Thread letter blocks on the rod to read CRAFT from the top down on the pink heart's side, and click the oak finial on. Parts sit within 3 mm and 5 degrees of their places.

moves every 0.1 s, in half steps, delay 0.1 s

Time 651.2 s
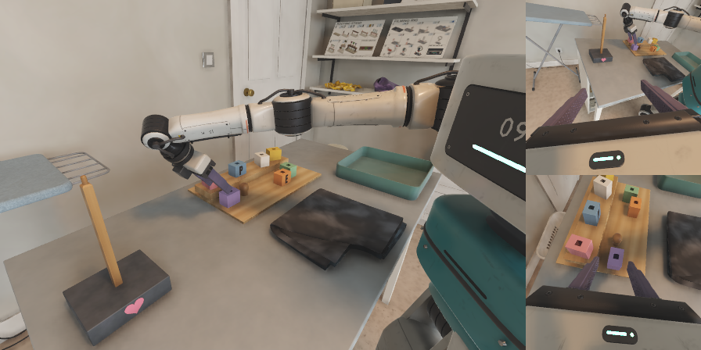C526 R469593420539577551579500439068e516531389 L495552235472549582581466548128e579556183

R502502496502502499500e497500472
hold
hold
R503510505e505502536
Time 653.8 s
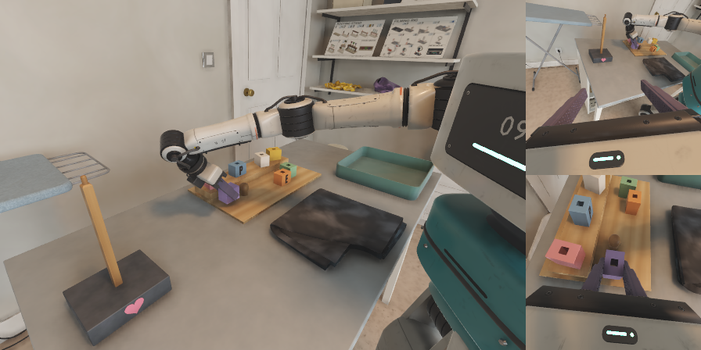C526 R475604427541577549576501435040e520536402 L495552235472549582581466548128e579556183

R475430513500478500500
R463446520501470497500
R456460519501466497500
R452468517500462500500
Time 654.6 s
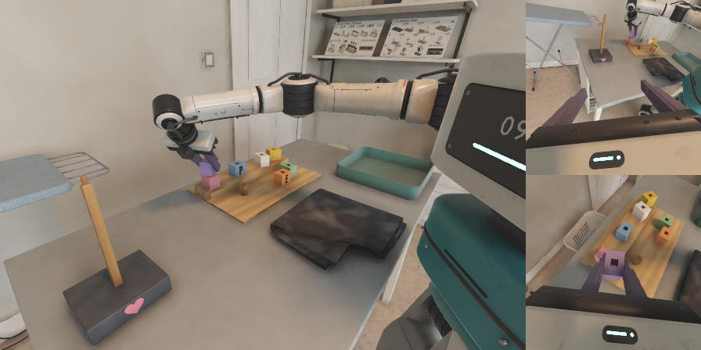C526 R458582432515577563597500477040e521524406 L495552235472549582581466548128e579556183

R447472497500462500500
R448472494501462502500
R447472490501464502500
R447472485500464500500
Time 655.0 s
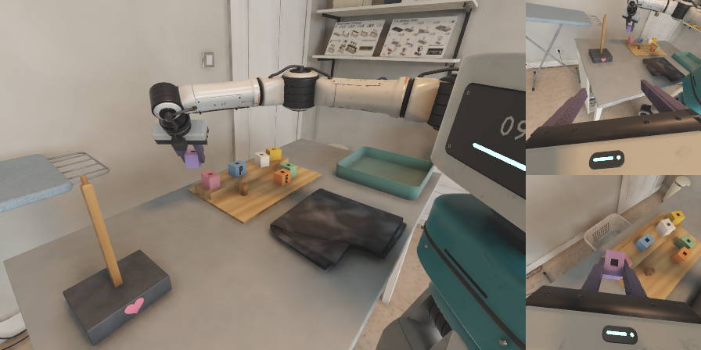C526 R447576432497576565600500505040e521520407 L495552235472549582581466548128e579556183

R447472481500462500500
R447472478500462500500
R449472477498462501500
R450472471499462503500
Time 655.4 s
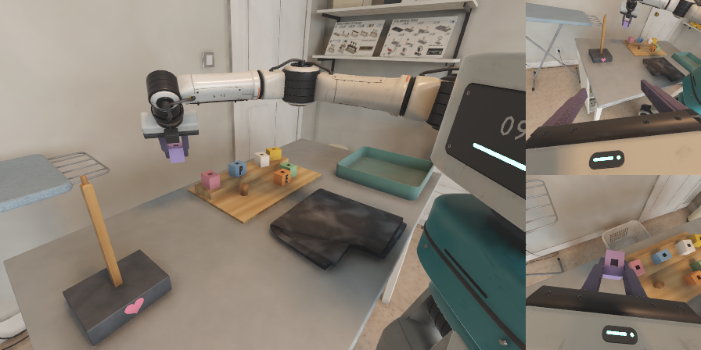C526 R435570427479576561594499533040e521517407 L495552235472549582581466548128e579556183

R453472468501462502500
R455472464500462500500
R458472460500464500500
R459472459500464500500
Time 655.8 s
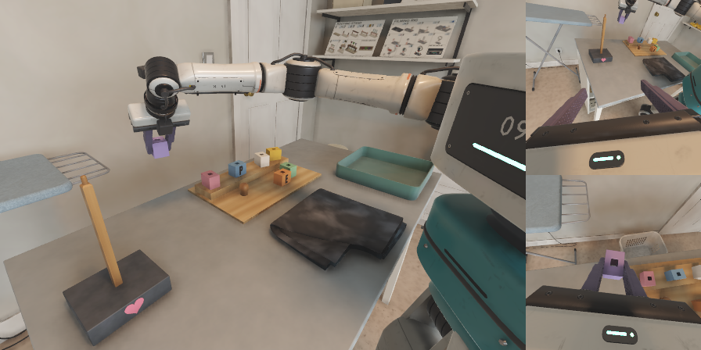C526 R425564420463576553581500558040e522514407 L495552235472549582581466548128e579556183

R462474455500462500500
R465474453498462501500
R468472450498462501500
R469472448500462500500
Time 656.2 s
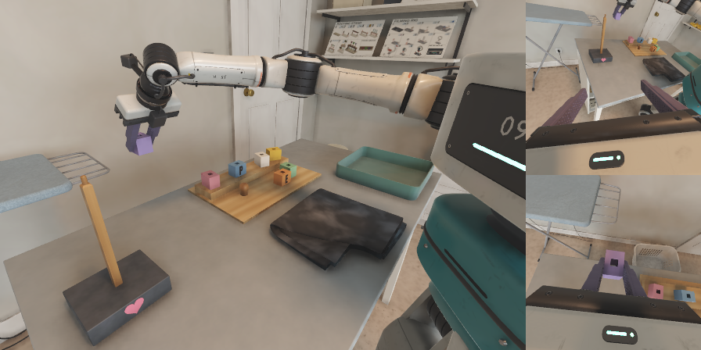C526 R418559412451577542565500576040e522512407 L495552235472549582581466548128e579556183

R474474445500462500500
R479474445500464500500
R483474445498464501500
R487474443498462501500
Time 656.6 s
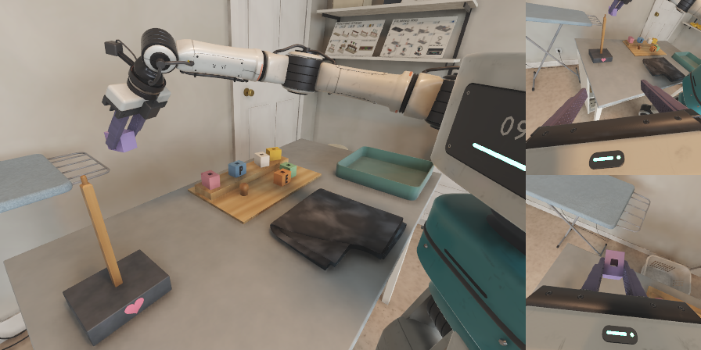C526 R411552398441577524537499593040e522511406 L495552235472549582581466548128e579556183

R489474443500462500500
R493474441500462500500
R497474441500462500500
R503474442500464500500
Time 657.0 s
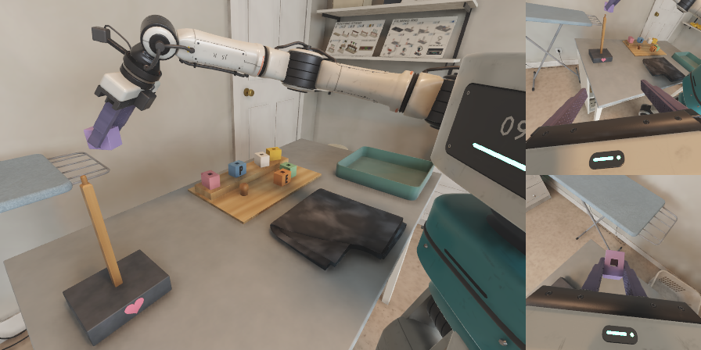C526 R409546386436577506509500600040e522510406 L495552235472549582581466548128e579556183

R508476444500464500500
R512478442498462501500
R517478446498462501500
R519478449500462500500
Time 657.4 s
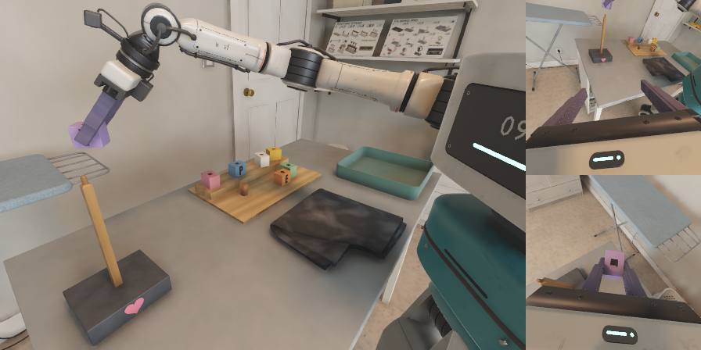C526 R411542374436576490485500599040e522509406 L495552235472549582581466548128e579556183

R523478449500462500500
R529478450499464498500
R533480457500464500500
R536482460500462500500
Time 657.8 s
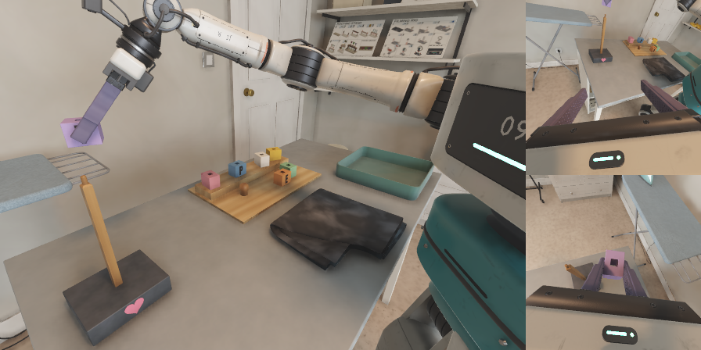C526 R417536362442576471454500589040e522509407 L495552235472549582581466548128e579556183

R542484465499462498500
R546486472499462498500
R548492487500466500500
R548498502500470500500
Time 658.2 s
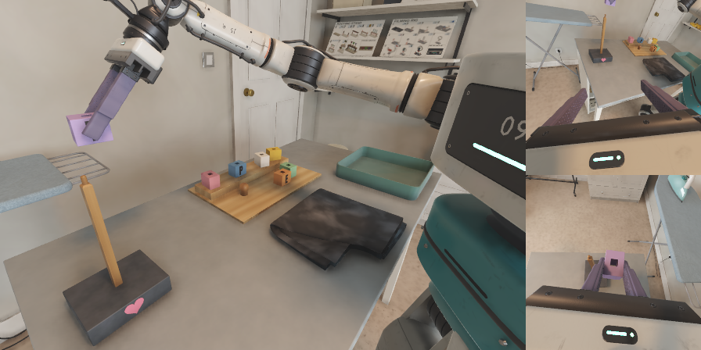C526 R425533356452576457434500575040e523509408 L495552235472549582581466548128e579556183

R538504512500480500500
R525510518501488497500
R511508514
hold
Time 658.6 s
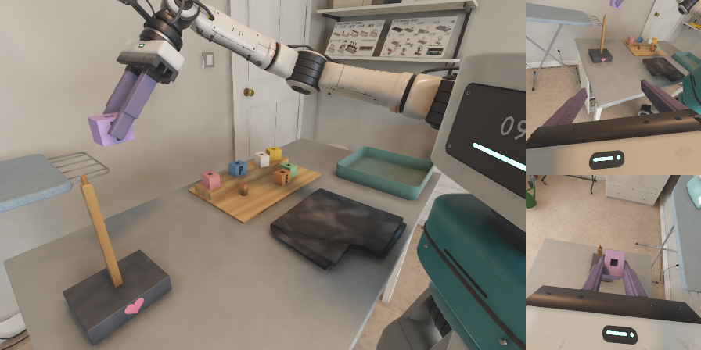C526 R433534358460577450422500563040e526511414 L495551235472549582581466548128e579556183

hold
hold
R498500485
R496500465
R491500442
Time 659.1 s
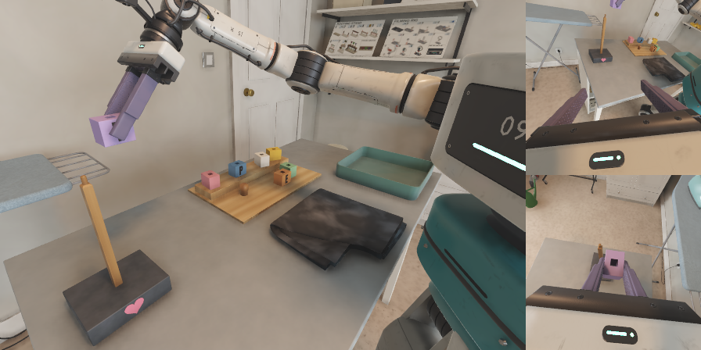C526 R433534358460577450422500563040e526511413 L495552235472549582581466548128e579556183

R489500427
R489504423498500501500
R490508429
R493518453
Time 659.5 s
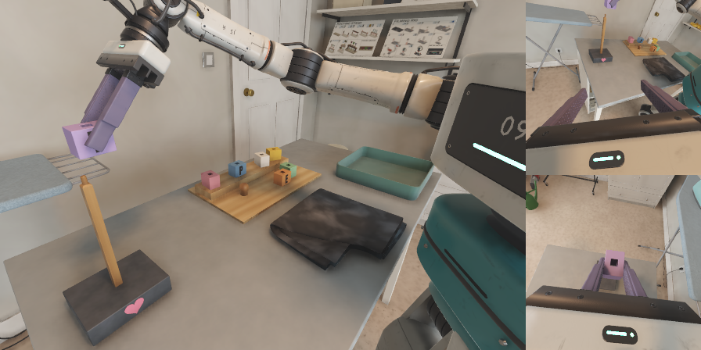C526 R431534343460577450422500563040e521510406 L495552235472549582581466548128e579556183

R496526477
R499528494
R500526500
R501524502
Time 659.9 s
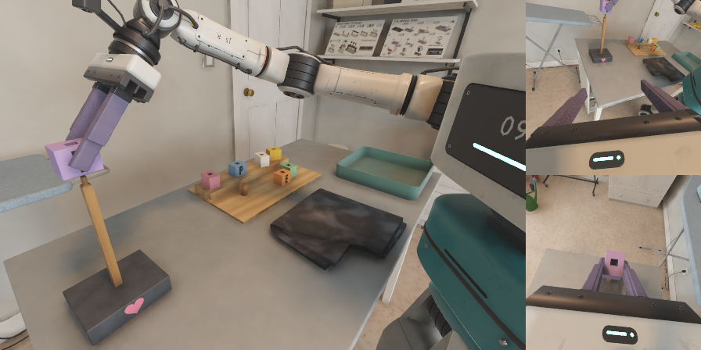C526 R430539336460576450422500563040e520513403 L495552235472549582581466548128e579556183

R500522500
R500522500
R500524500
R500530500
